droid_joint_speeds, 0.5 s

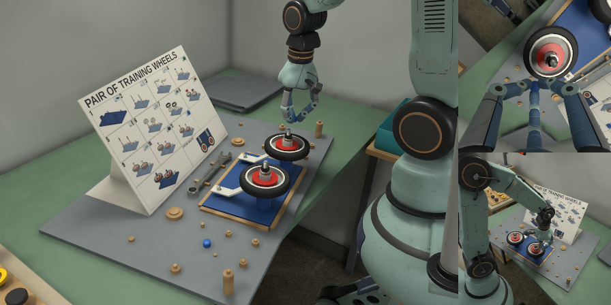R joints 25 -3 133 5 41 -42, 272 -132 167, 1 -1 -100, 97 22 1, 12, tips 0 -13 146, 13 7 146, -12 7 146. Torso joints 240. Base. Camera 35 789 644, 35 -77 -53, -91 -42 0

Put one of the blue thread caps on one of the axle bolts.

[-0.25, -0.17, 0.01, -0.07, 0.14, 0.31, 1.00, 0.000, 0.000, 0.000, 0.000, 0.000, 0.000, 0.000, 0.000, 0.000, 0.000, 0.000, 0.000, 0.000]
